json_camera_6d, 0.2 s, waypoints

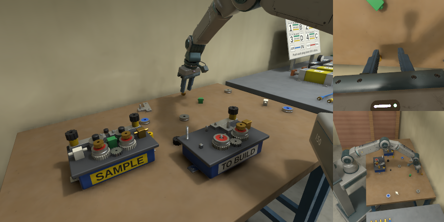R 98 -111 947, -12 80 58, -76 31 -58, 38. Base. Camera 359, -5 -91 -42
{"arm": {"position": [0.098, -0.111, 0.947], "rotation": [0.643, 0.510, -0.572, -0.757, 0.307, -0.576], "gripper": 0.038}, "base": [0.000, 0.000, 0.000]}

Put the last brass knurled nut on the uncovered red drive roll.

{"arm": {"position": [0.094, -0.123, 0.996], "rotation": [0.531, 0.577, -0.621, -0.840, 0.264, -0.473], "gripper": 0.038}, "base": [-0.001, 0.000, -0.001]}
